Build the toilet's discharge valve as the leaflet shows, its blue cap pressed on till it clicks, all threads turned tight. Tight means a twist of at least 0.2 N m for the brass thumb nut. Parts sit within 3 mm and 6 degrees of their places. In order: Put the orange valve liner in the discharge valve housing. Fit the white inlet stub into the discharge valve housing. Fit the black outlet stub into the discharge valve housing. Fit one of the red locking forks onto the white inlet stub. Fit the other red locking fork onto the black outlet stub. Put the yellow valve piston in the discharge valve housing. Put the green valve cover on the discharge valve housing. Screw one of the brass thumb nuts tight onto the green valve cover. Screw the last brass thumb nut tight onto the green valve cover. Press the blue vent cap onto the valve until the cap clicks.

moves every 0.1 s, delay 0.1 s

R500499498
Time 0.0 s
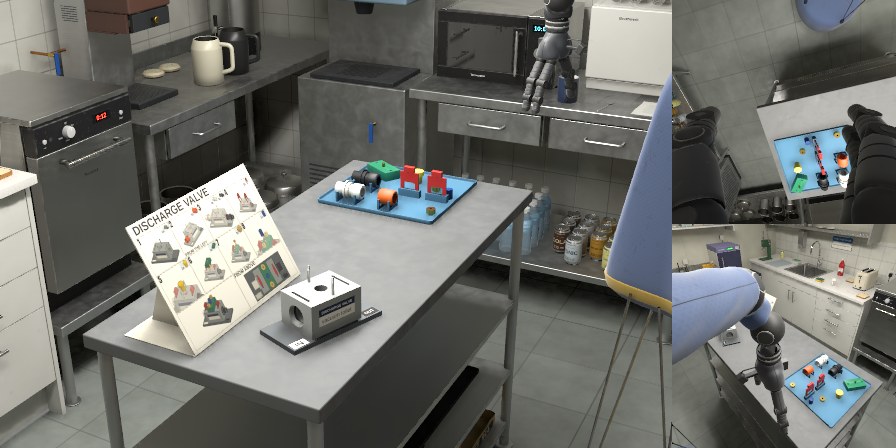C524 R642681842500600501428501431152t500408677i515590678m485590678e748569833

B501502503
R500498498 B504506510
B508513520
B513520530
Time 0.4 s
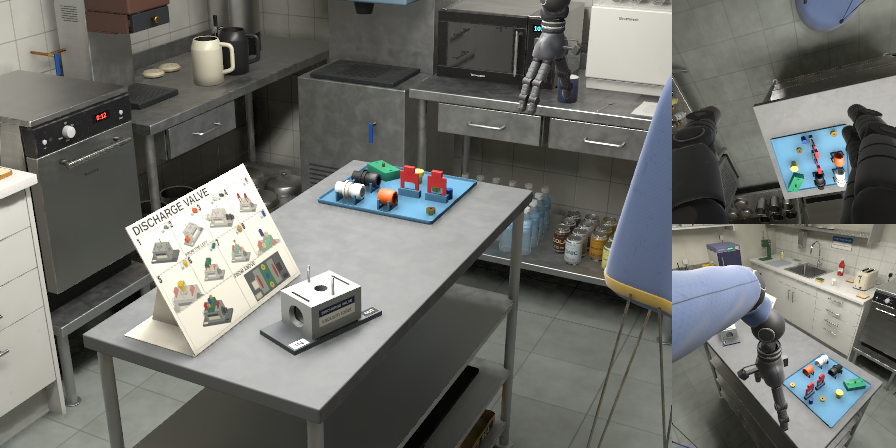C524 R634681839500600501430500429152t500408677i515590678m485590678e739569834

B517526540
B520531549
B522536556
B525542564
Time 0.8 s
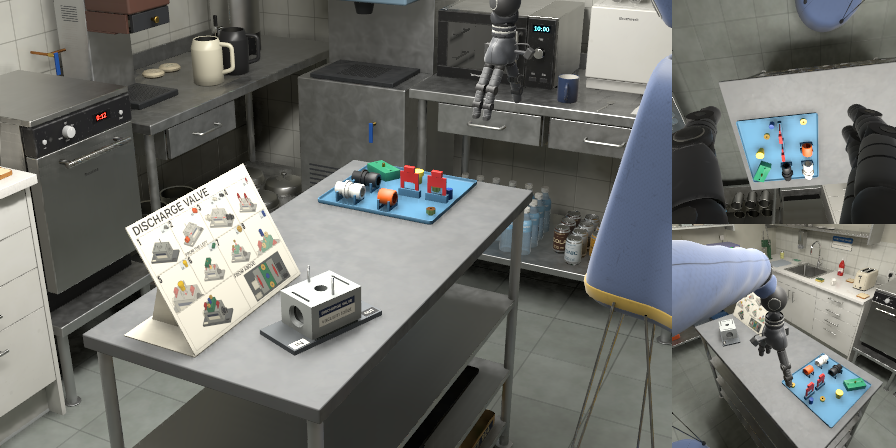C524 R594681826500600501441501420152t500408677i515590678m485590678e700569835

B527546571
B529549575
B530551578
B531554581
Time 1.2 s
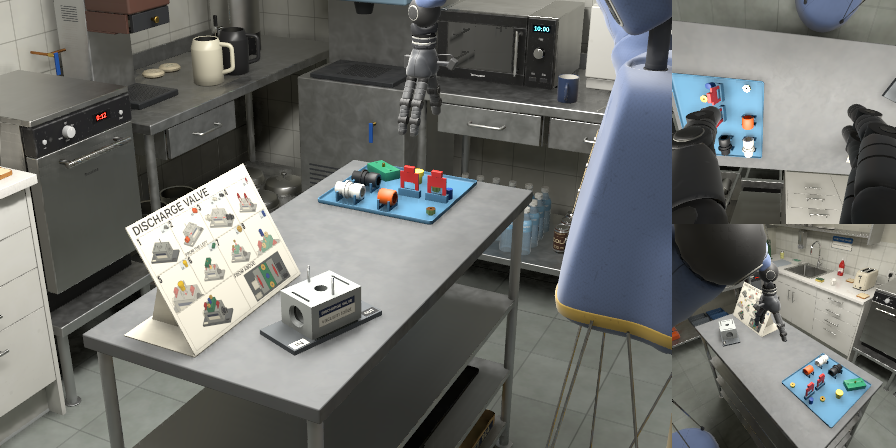C524 R539681794500600501459501409152t500408677i515590678m485590678e641569826

B531554582
B531553580
B530551578
B529550576
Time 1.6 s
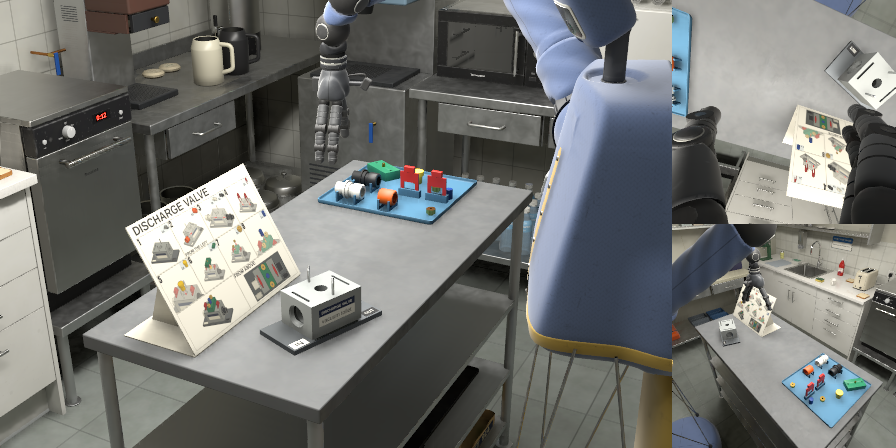C524 R488681745500600501483501402152t500408677i515590678m485590678e579569801

B527546571
B525542565
B523538558
B520532549
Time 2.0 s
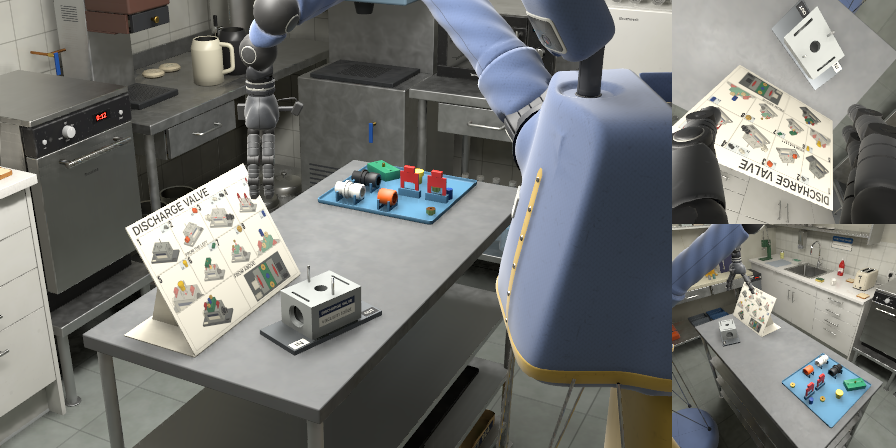C524 R456681697500600501502501400152t500408677i515590678m485590678e535569771

B516526540
B512520532
B509514522
B505507511
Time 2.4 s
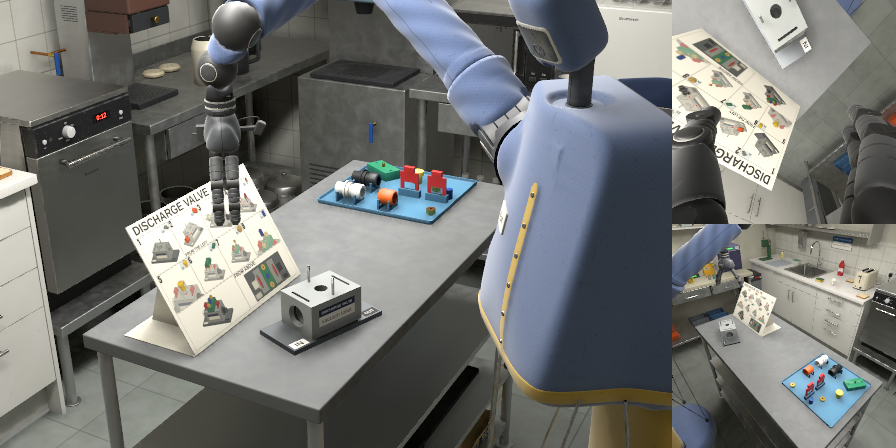C524 R444681672500600501512501401152t500408677i515590678m485590678e515569753

hold
hold
hold
hold
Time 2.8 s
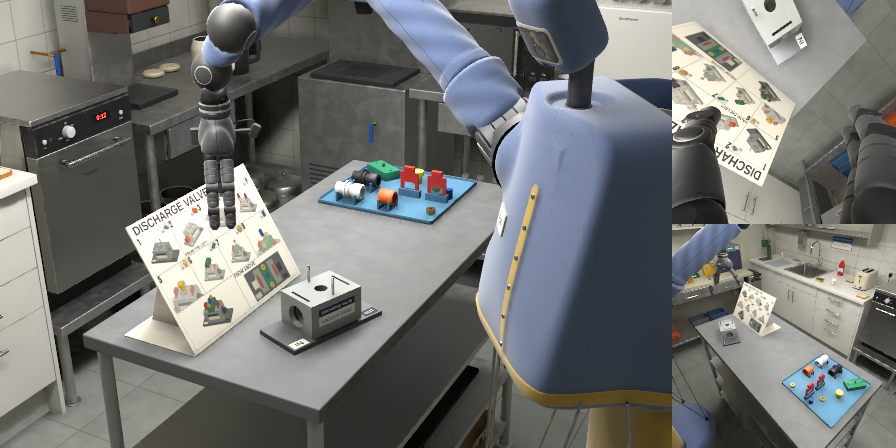C524 R443681671500600500513500401152t500408677i515590678m485590678e513569751

hold
hold
hold
hold
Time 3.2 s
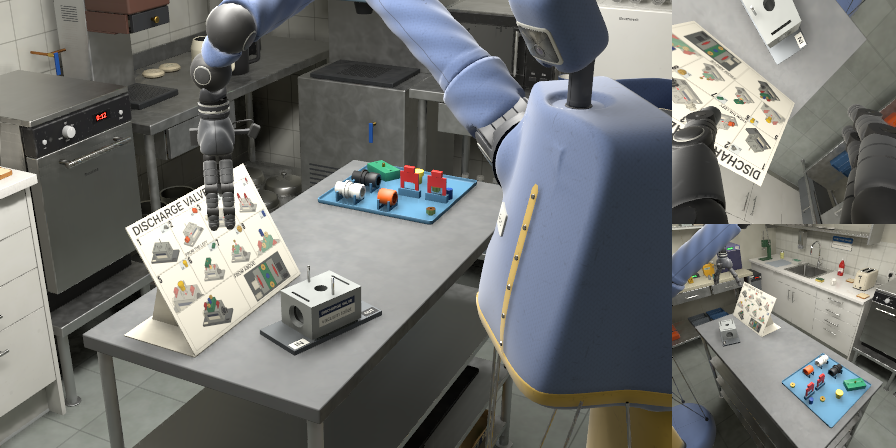C524 R443681670500600501513501401152t500408677i515590678m485590678e513569751

R506499508t500505500i500495500m500495500
R510501518500498500500t500512500i500488500m500488500
R516506531500488501500
R520511541500478502500t500510499i500490499m500490499
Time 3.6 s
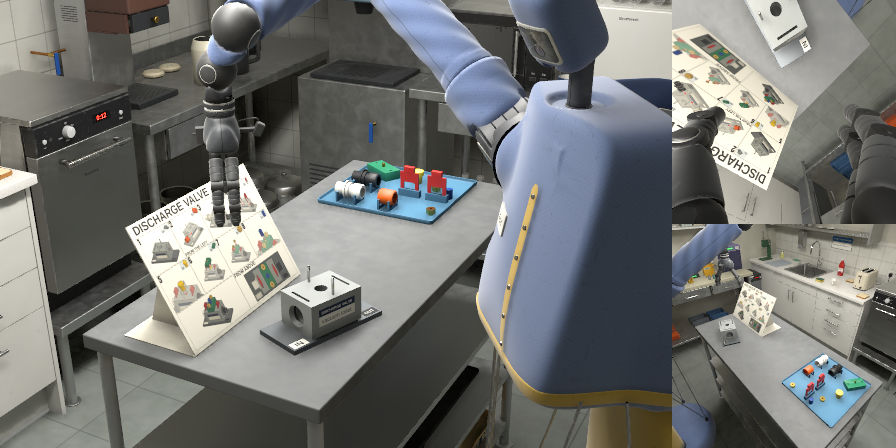C524 R447683678499600501520501402139t500418677i515580679m485580679e519572758

R523514546499475502500t500508499i500489499m500489499e532529545
R523514548500477502500t500507500i500489500m500489500e533535546
R523514547500479501500t500506500i500488500m500488500e534538543
R523514546500479501500t500506500i500487500m500487500e536541541
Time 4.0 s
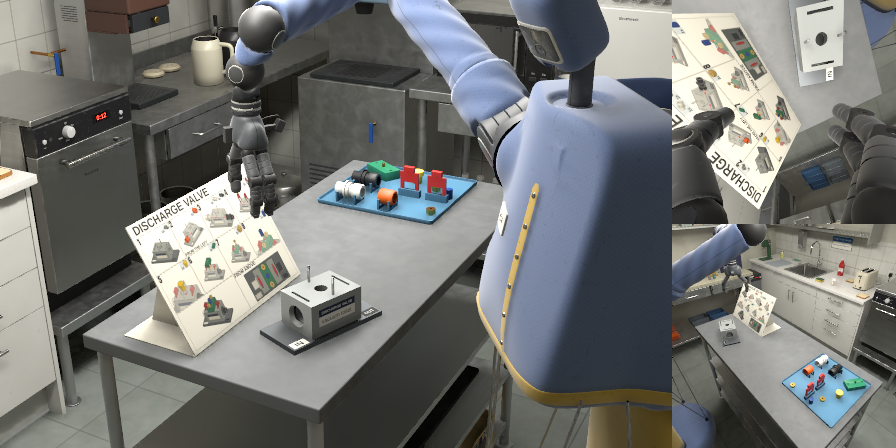C524 R457689699497600498553500415118t500427677i515567678m485567678e535586777

R523514547500479501500t500507500i500488500m500488500e538547541
R522513546500480501500t500508500i500488500m500488500
R518511538501484501500t500509500i500488500m500488500e531538527
R513508527501488501500t500509500i500488500m500488500e524518514
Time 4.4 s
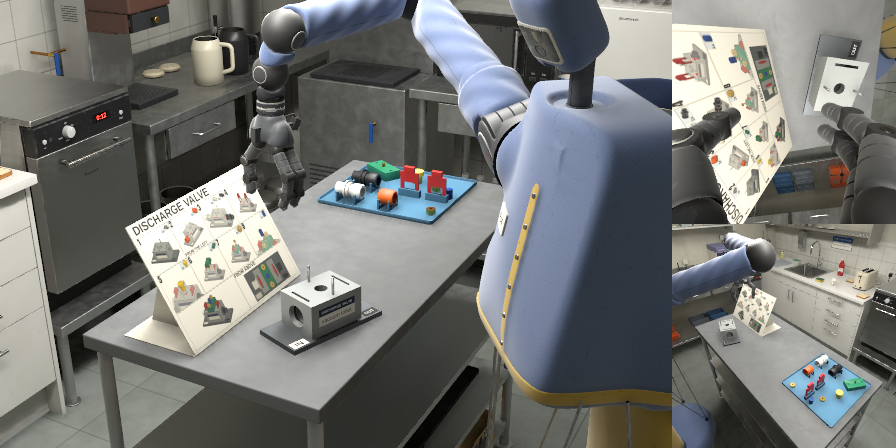C524 R466696718496600495575500434094t500436677i515553678m485553678e551605792

R511505520501490500500t500509500i500488500m500488500e521508509
R511504519501491500500t500509500i500495500m500495500e521509509
R511505521501491500500t500509500i500495500m500495500e522509509
R510505521501492500500t500511500e521509509
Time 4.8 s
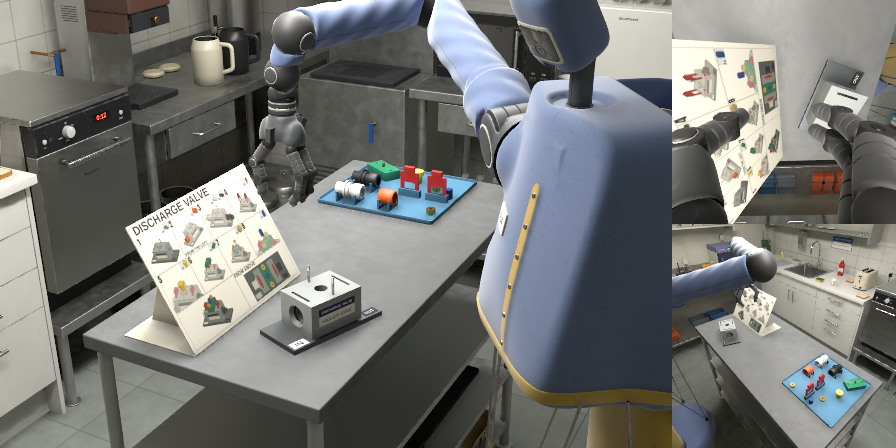C524 R471698727496600495584501446074t500447677i515543678m485543678e560608796

R510505520500492501500t500506500i500499500m500499500e521509507
R510505519500491501500t500512499i500490499m500490499e522508507
R510505519500491500500t500503500i500499500m500499500e521503505
R511505521500490500500t500510499i500492499m500492499e523491501
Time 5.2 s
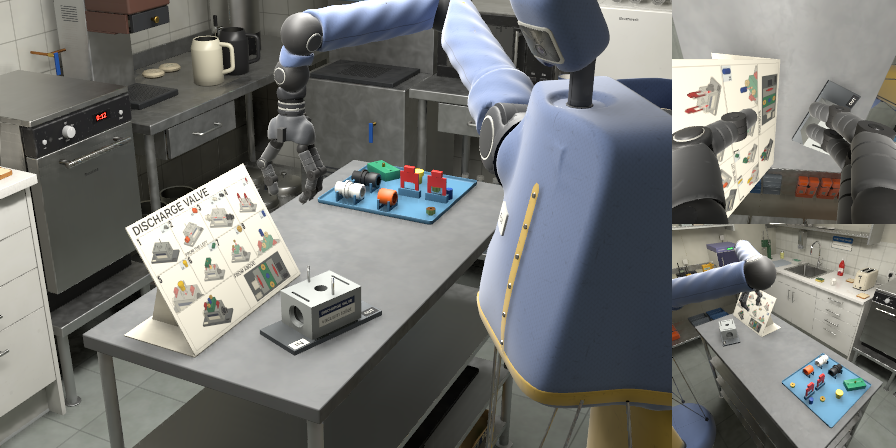C524 R475701736496600494590501457056t500458676i515537678m485537678e570610798

R512506524500489500500t500500501i500504500m500504500e528477497
R514507526500488501500e530471494
R515508530500487501500e530477495
R518510538499484501500t500499500e533482496
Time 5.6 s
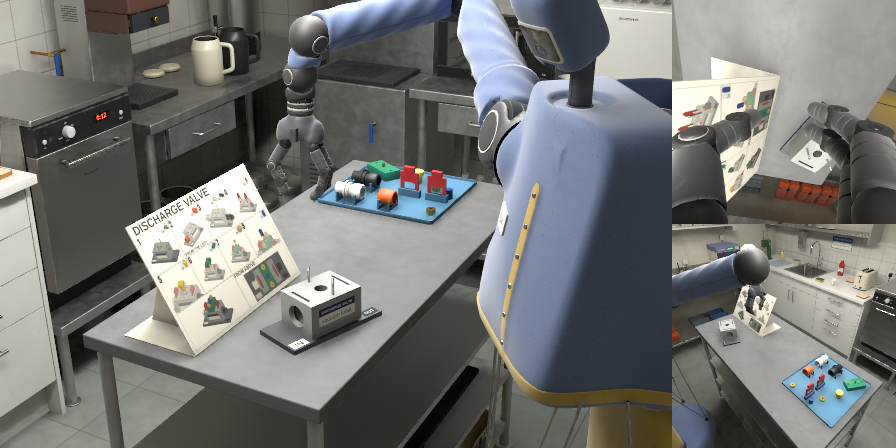C524 R481705748497600493597501474059t500459677i515540678m485540678e582600796

R521513545499480501500
R523514549499479501500
R522514548499479501500
R522514548499479501500
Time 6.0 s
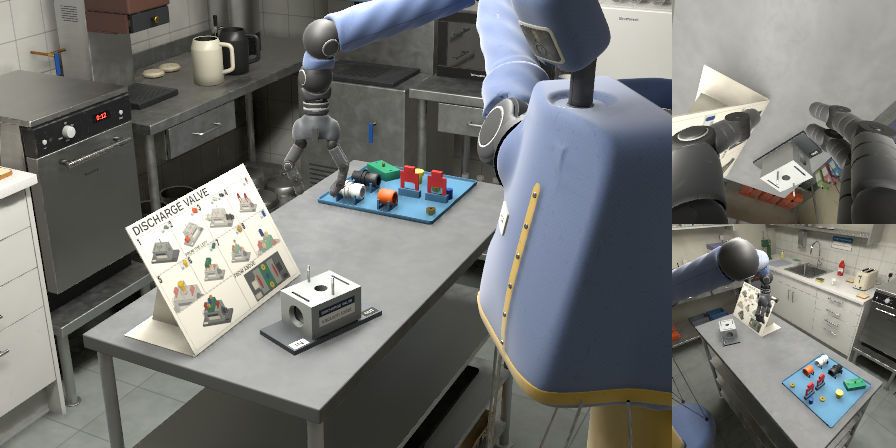C524 R490712768499599489600501504060t500458677i515540678m485540678e595593793

R522514547500479500500
R522513547500479500500
R522514548500479500500
R523514548499479500500
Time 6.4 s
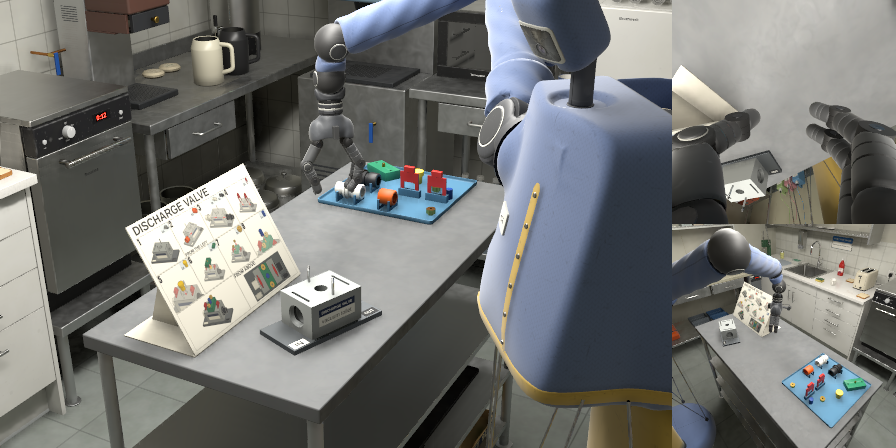C524 R501719789503599488594501535060t500458677i515541678m485541678e599587790

R523514548500479500500
R522514548500478500500
R522514548500478500500
R522514547500478500500
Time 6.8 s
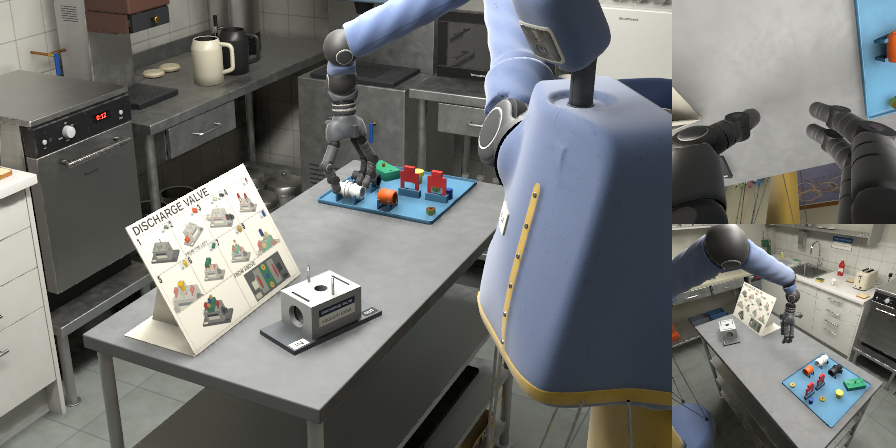C524 R511725810508599487578502563060t500458677i515541678m485541678e596583788

R522514547500478500500e483503502
R522514547500478500500e481506503
R523515548500478499500e478507503
R522515547501480499500e477509503
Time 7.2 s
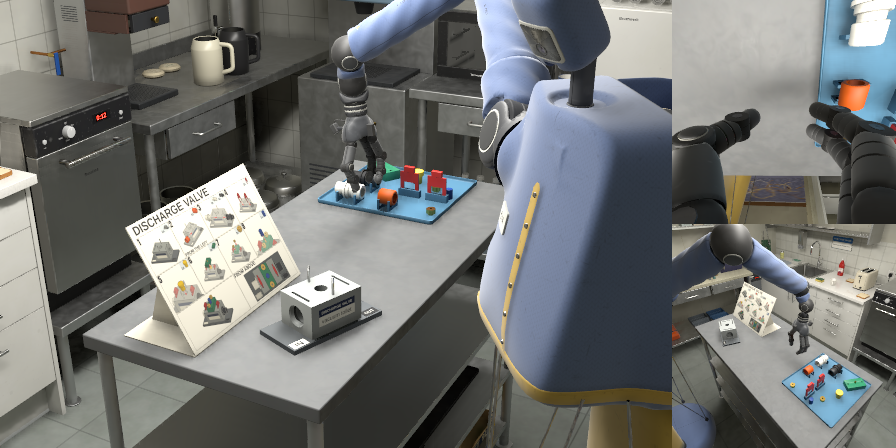C524 R521732831513599489553502585060t500458677i515541678m485541678e589583789

R522515546501481499500e478511504
R521515543501480500500
R518517536501482500500
R512519521501490500500e477512504
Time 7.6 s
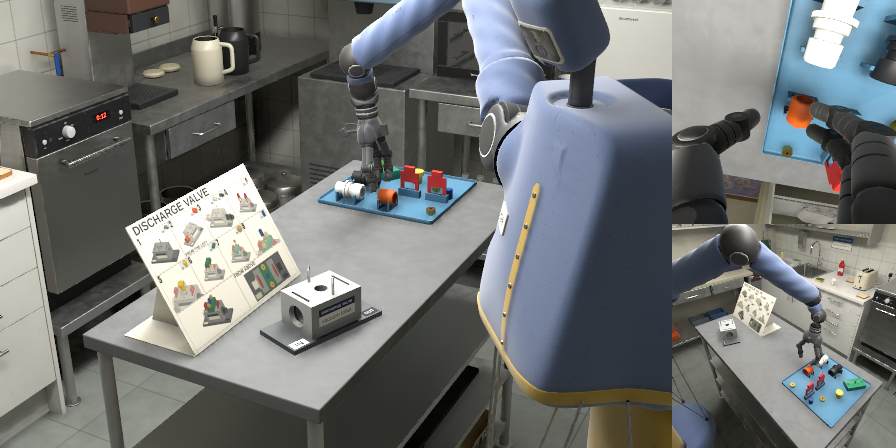C524 R530739850517598493527502596060t500458677i515541678m485541678e581586790

R505516509e479510503
R502507502
R501500499501500500500
hold
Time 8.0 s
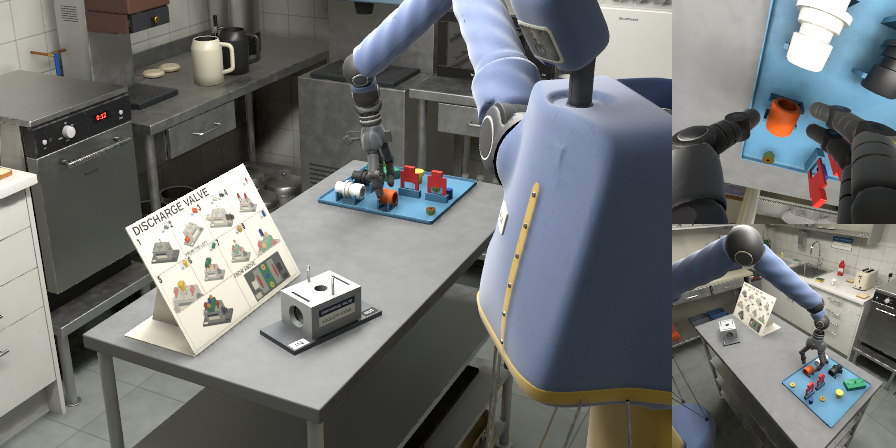C524 R531744852517598494525502597060t500458677i515541678m485541678e577587790

hold
R501499499
hold
R501498498
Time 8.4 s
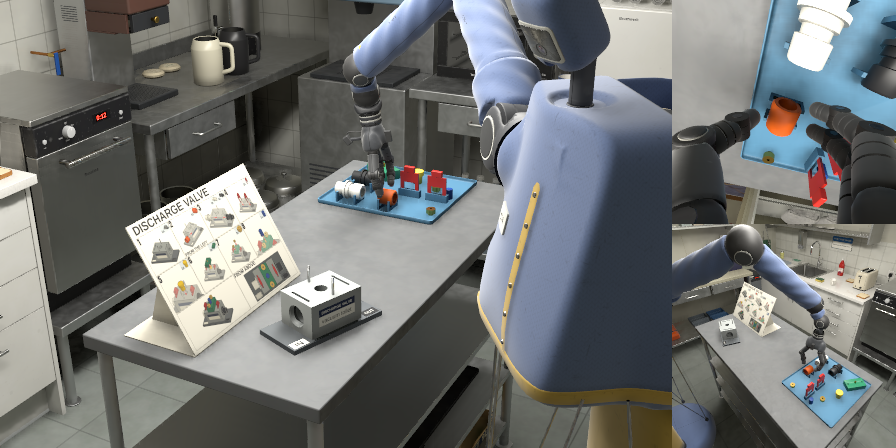C524 R531744852517598494525502597060t500458677i515541678m485541678e576587790

R501497497
hold
hold
hold
R504505499501500500500e490506501
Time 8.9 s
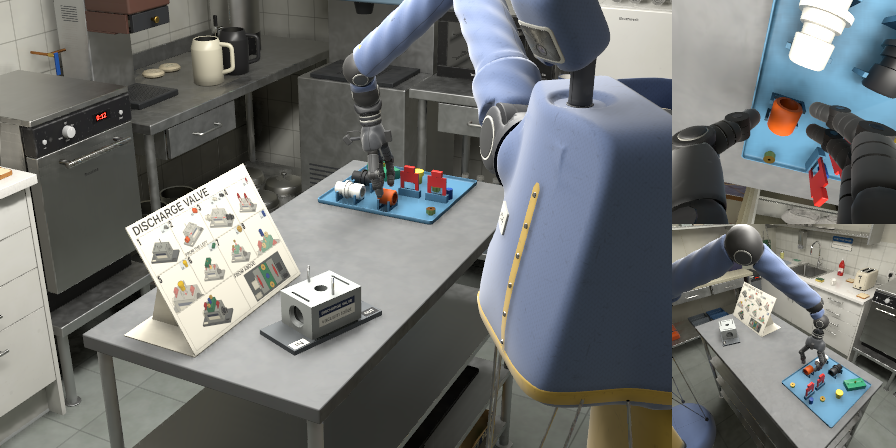C524 R531744852517598494525501597060t500458677i515541678m485541678e577587790

R506511499502500500500e485505500
R505513499e485508502
R502511499e487510503
R502507499
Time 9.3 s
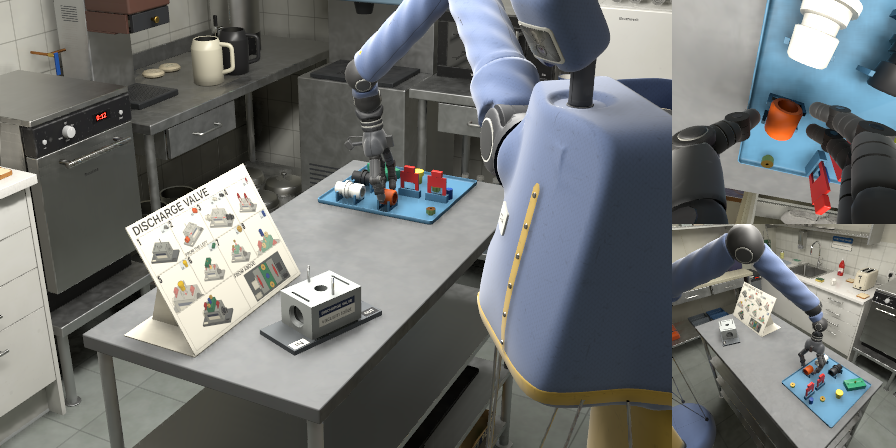C524 R532749852518598496525500597060t500458677i515541678m485541678e572587789

hold
hold
hold
hold
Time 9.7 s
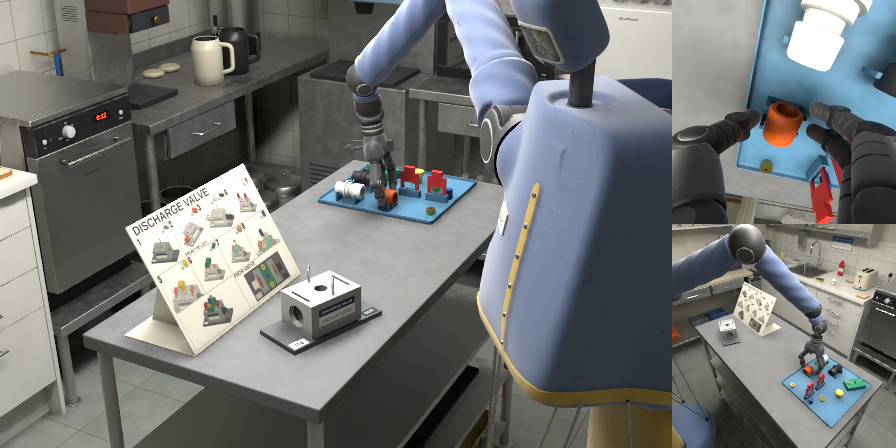C524 R533750852517598496525500597060t500458677i515541678m485541678e572587789

R500498499
hold
R501497499
hold
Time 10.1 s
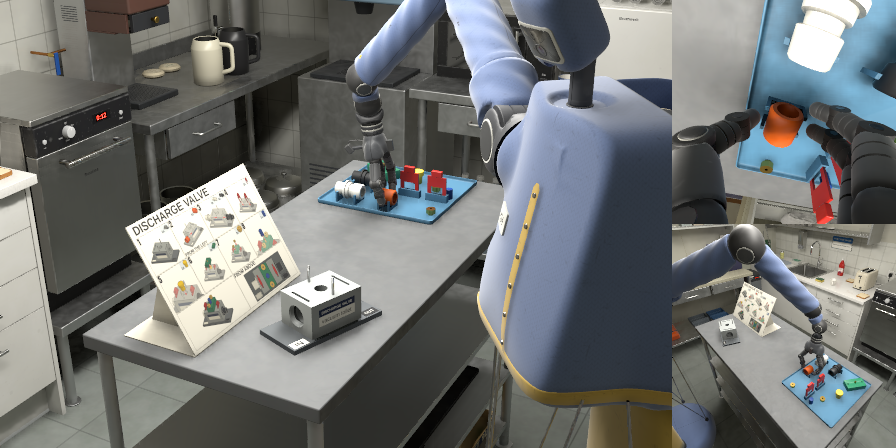C524 R532750852517598496525500597060t500458677i515541678m485541678e572587789

hold
hold
Rt500511500m500490501
Rm500491501
Rt500510500m500490501
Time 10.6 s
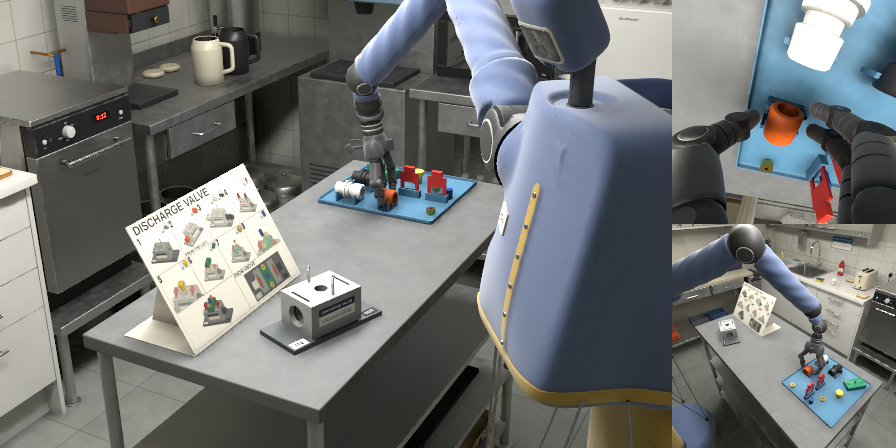C524 R532750852517598496525500597053t500463677i515541678m485537678e572587789

Rm500489500
Rm500490500
Rt500503499m500489499
Rt500505499m500487498
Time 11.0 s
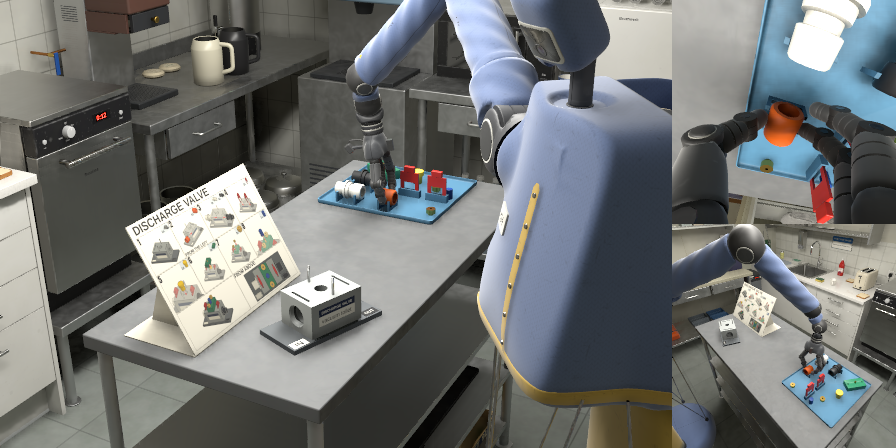C524 R532750852517598496525500597044t500468677i515541678m485528679e572587789

Rt500507497m500485496
Rt500509497m500484495
Rt500511496m500484495
Rt500513496
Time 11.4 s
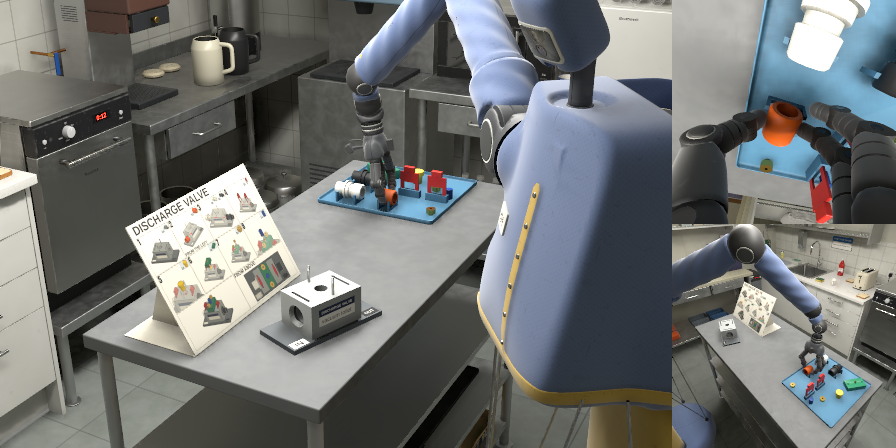C524 R533750852517598496524500597043t500468677i515541678m485527679e572587789

hold
R501496499
R501487498e491495496
R500477493e484484489
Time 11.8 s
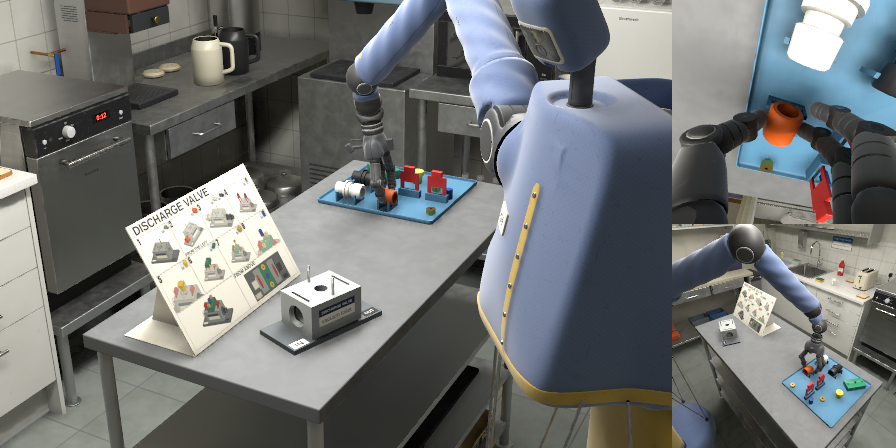C524 R532748852517598496525500597042t500469676i515541678m485527679e571585788

R495477477500497500500e477476482
R489483460500493500500e480477482
R486487450500492500500
R485489447499491500500
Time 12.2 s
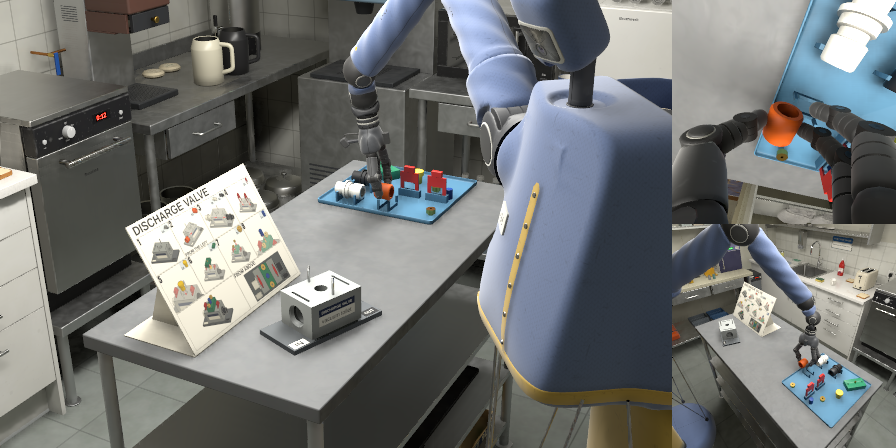C524 R527741838518598498517499599042t500469676i515541678m485527679e565572779

R485490446499491500500
R484490446499491500500
R484489445499491501500
R484489445499492500500
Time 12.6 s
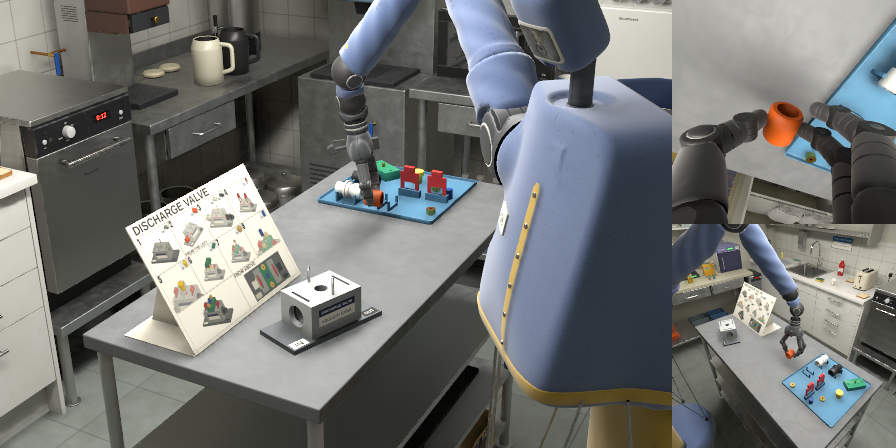C524 R519737815518598500503500600042t500469676i515541678m485527679e562563772

R484489446499492500500
R484489446498491500500e499497497
R485489446498491500500e501499499
R485489446499492500500
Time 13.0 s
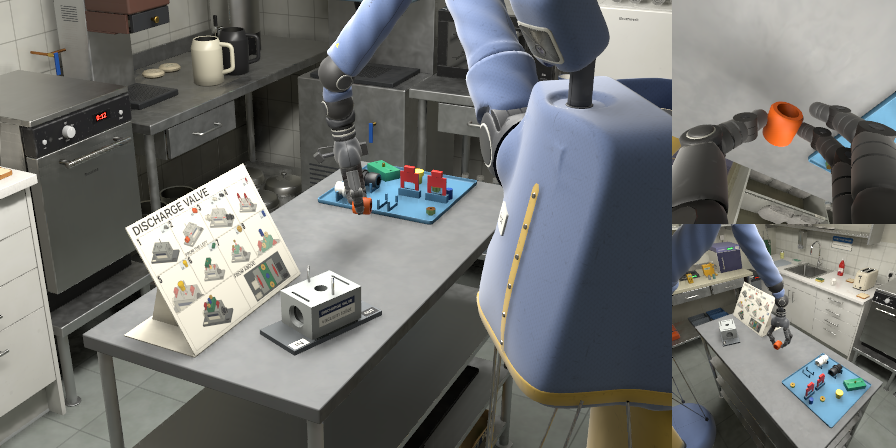C524 R511733792518598501490501599042t500469676i515541678m485527679e561559768

R485489447499492500500
R484489446499491500500
R484490446499491500500
R485490445499491500500
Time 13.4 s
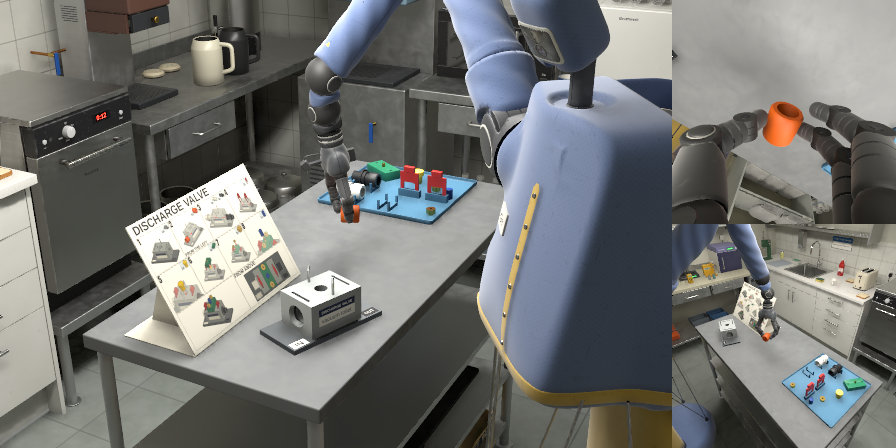C524 R503729769518598504477501597042t500469676i515541678m485527679e556555763

R485490446498492500500e492509506
R485489446498492500500e491511508
R485490447499491500500e484508501
R484489446499491500500e478507496
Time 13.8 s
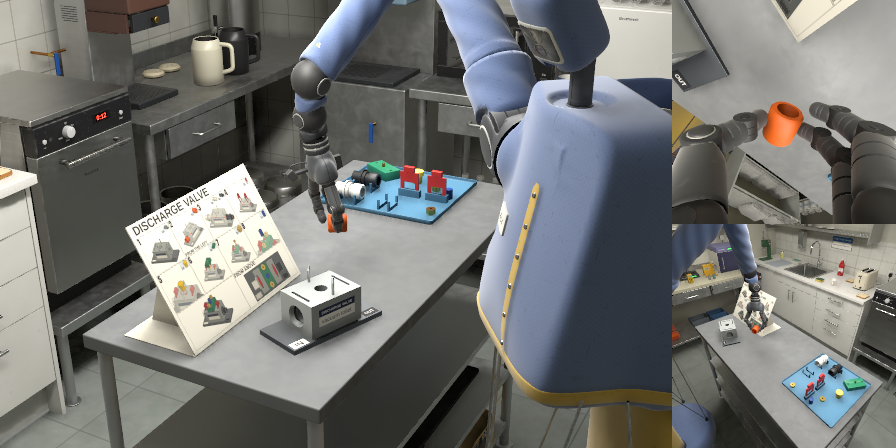C524 R495725746517598505464502593042t500469676i515541678m485527679e550556762

R484489444499491500500e479513502
R484489446499492500500e478515504
R485490447499492500500e473511496
R484490447499491500500e470513495
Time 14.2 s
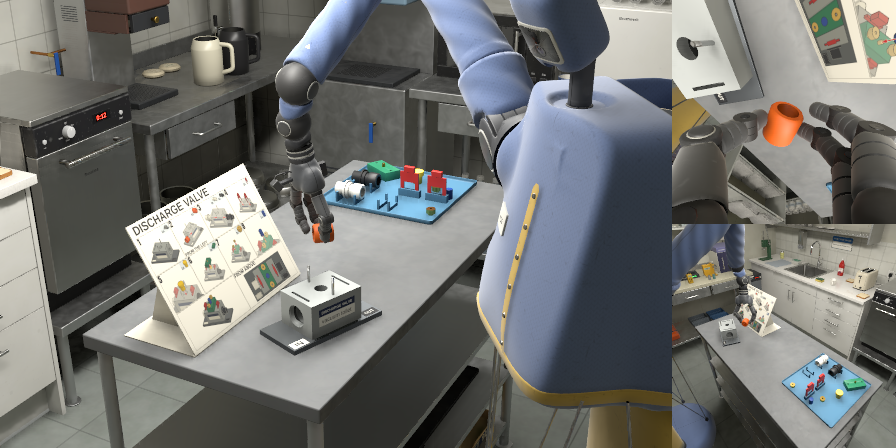C524 R487722723517598507452502588042t500469676i515541678m485527679e539560760

R484489446499491500500e468512492
R485490446499492500500e468513492
R485489446499492500500e466516491
R485490447499491500500e465517489
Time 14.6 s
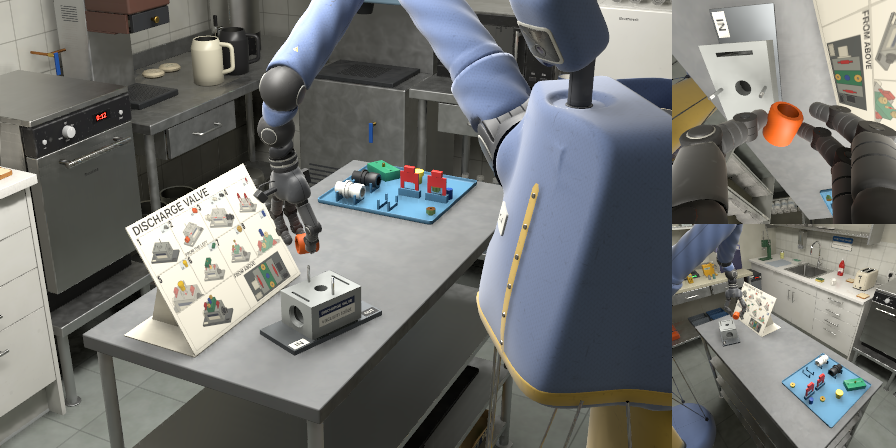C524 R480718702516598509443502582042t500469676i515541678m485527679e528562756

R484492447498490500500e463518485
R485498447498490499500e460520483
R487508454499490500500e459523482
R489517463499491500500e462519478
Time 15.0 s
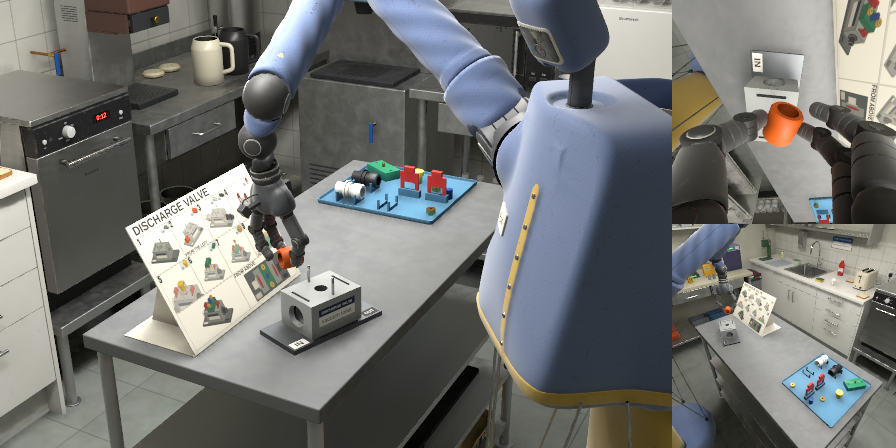C524 R471718678515598510430503571042t500469676i515541678m485527679e506570746

R493528473499491500500e466517478
R497542484499491500500e467523481
R500551494499491500500e469530488
R502553500498492500500e473532493
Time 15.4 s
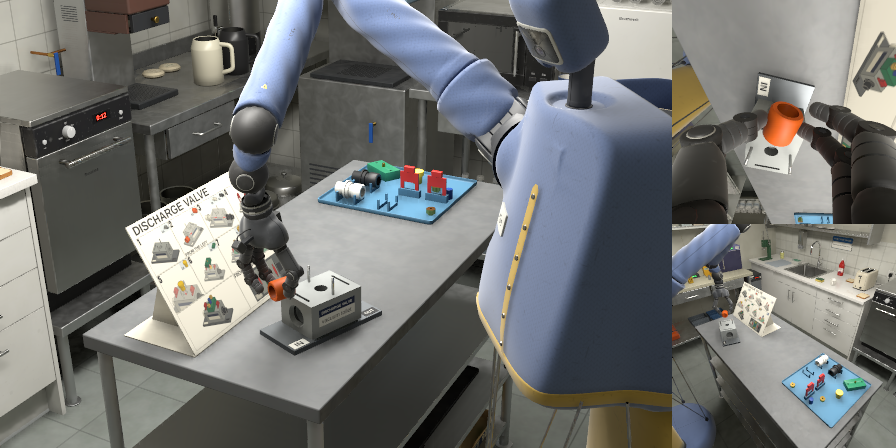C524 R469735670515598512421505561042t500469676i515541678m485527679e491579736

R503546502499494501500e478530496
R505534503
R504520502
R503507501
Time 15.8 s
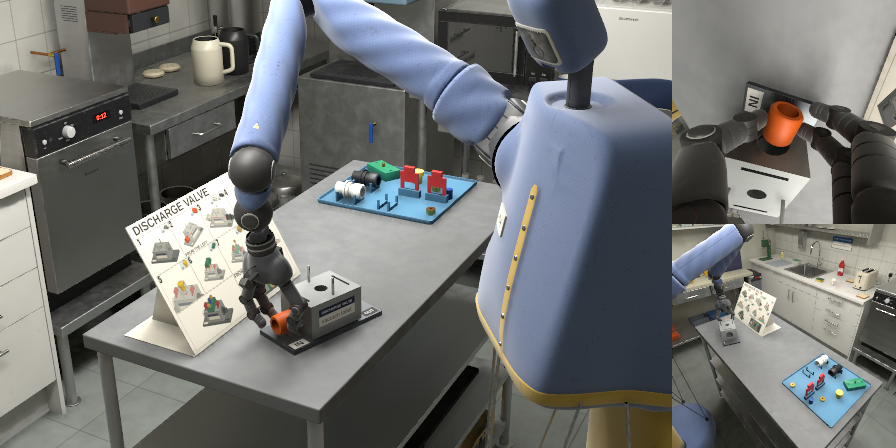C524 R470751671514598512417505556042t500469676i515541678m485527679e483589734

hold
hold
hold
hold
R501499499
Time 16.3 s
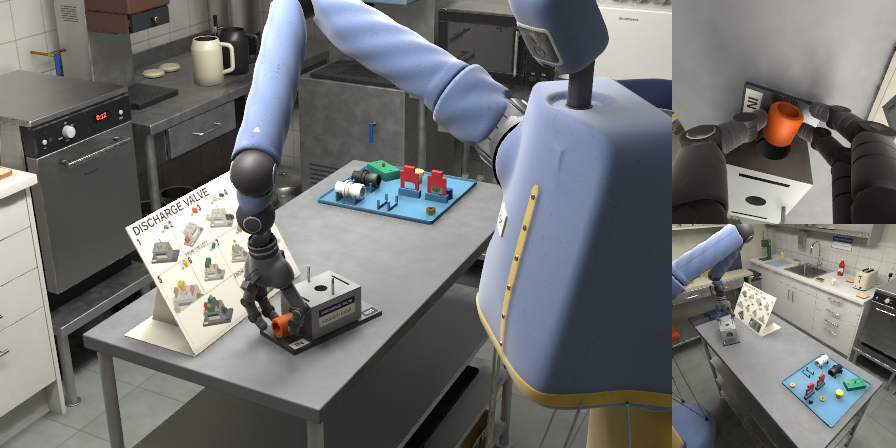C524 R470751671513598512417504556042t500469676i515541678m485527679e483589734

R502500499
hold
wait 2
Rt500501500m500497499
Rt500501500m500499500
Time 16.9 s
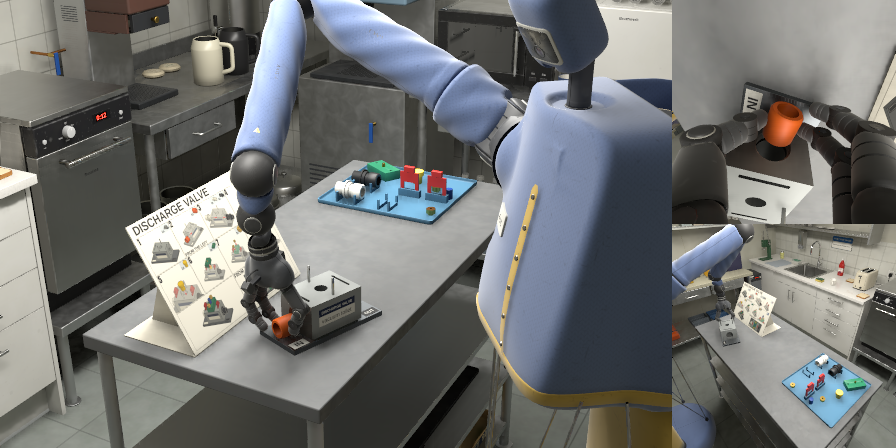C524 R470751671513598512417504556042t500469676i515541678m485527679e483589734

Rt500499500i500502500m500501500
Rt500498500i500503500m500502500
Rt500496500i500505500m500503500
Rt500493500i500506500m500508499
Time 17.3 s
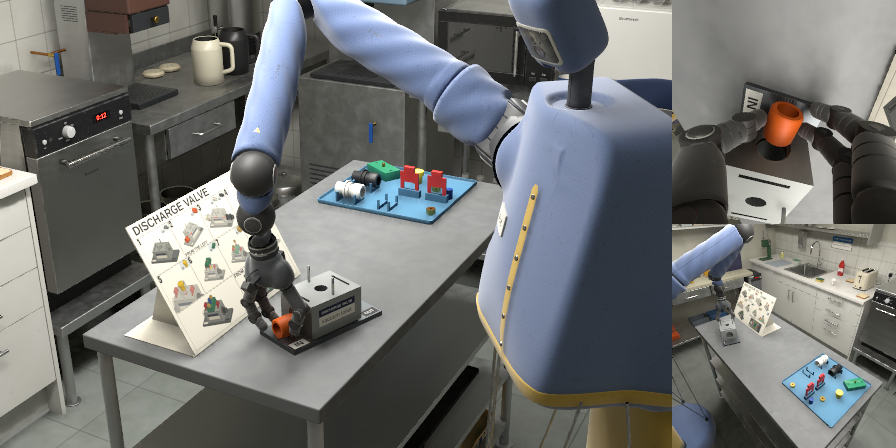C524 R470751671513598512418504556047t500467676i515542678m485530680e483589734

Ri500503501m500511499
Ri500499501m500508499
Ri500495500m500504499
Ri500493500m500500499
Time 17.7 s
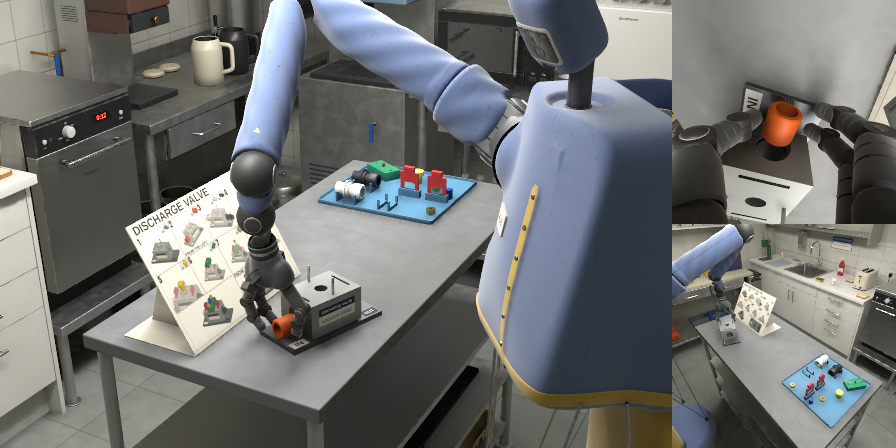C524 R470751671513598512417504556059t500460677i515545678m485539679e483589734

Ri500494500
hold
R499499498
R497499495500501501500
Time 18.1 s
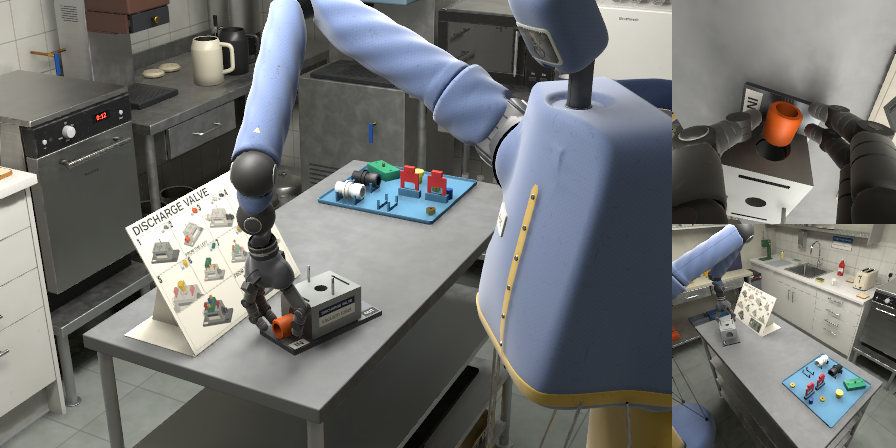C524 R470751671513598512418504556056t500460676i515539678m485538678e483589734

R495499493501502502500
R494499492502502503500
R496499493
hold
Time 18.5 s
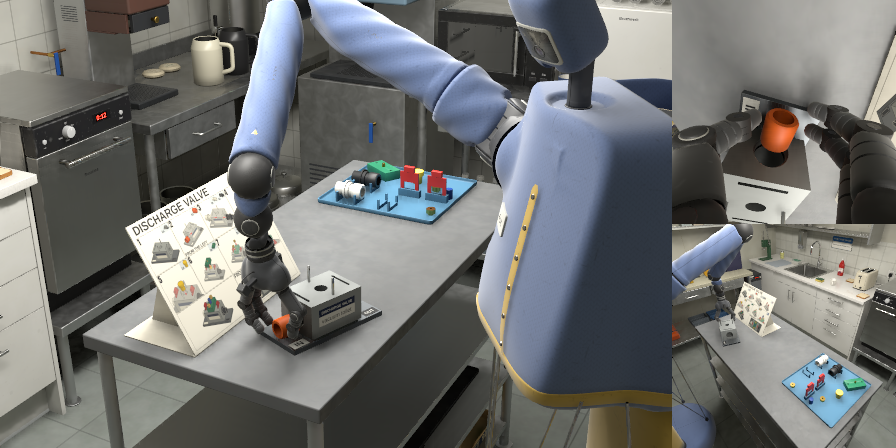C524 R467752669511598513419501558056t500460676i515539678m485538678e481589730

R501498499500500501500
hold
hold
Rt500510500m500490501
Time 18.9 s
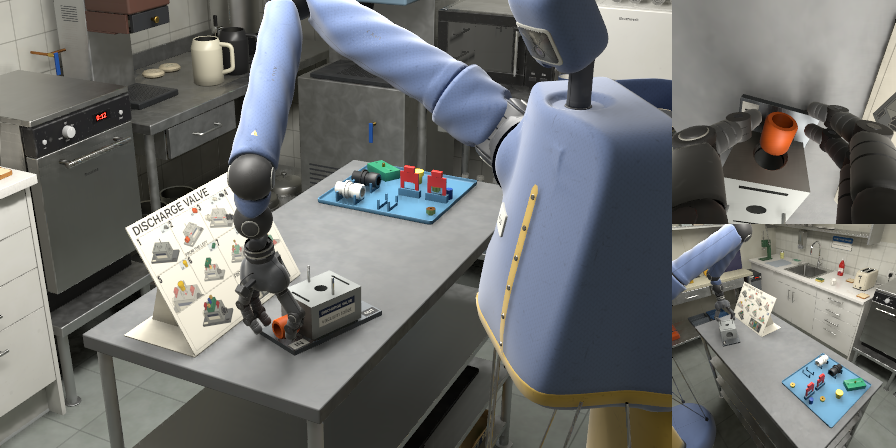C524 R467752668510599513419500558056t500460676i515539678m485538678e481589730

hold
R501499499m500490500
Rm500490499
Rt500502500m500488498
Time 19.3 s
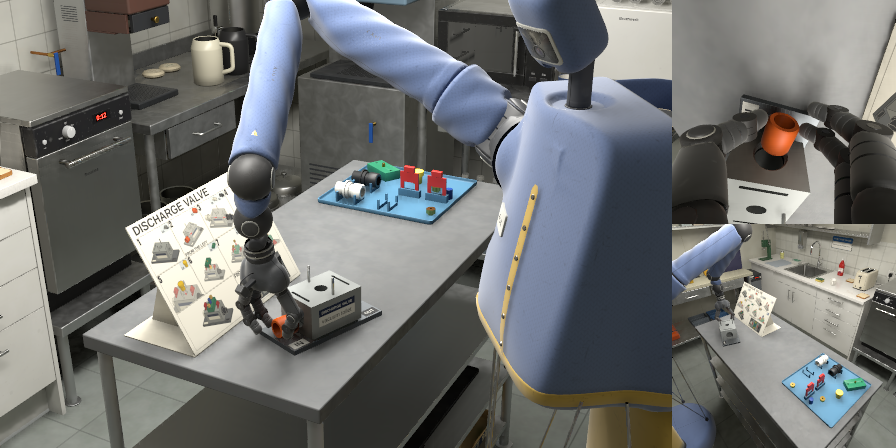C524 R467752668510599513419500558043t500469677i515539678m485530679e481589730

Rt500504500
Rt500506500
Rt500508499
Rt500511497
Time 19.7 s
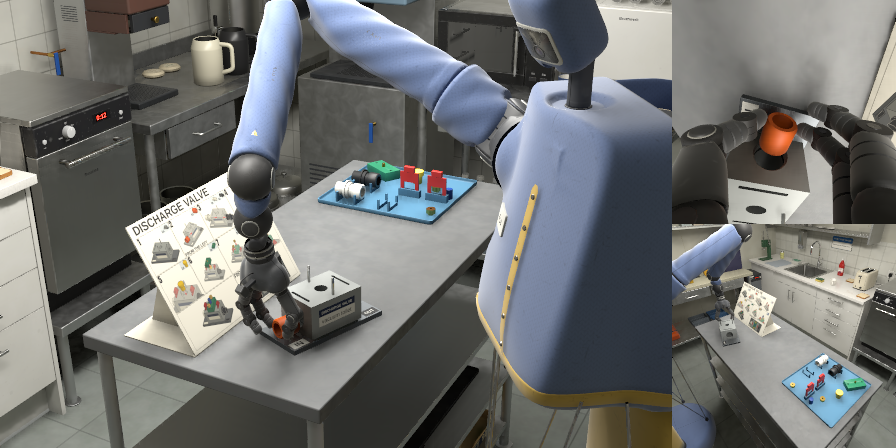C524 R467752668510599513419500558043t500468678i515539678m485527679e481589730

Rt500512496
hold
hold
R501495499498499500500
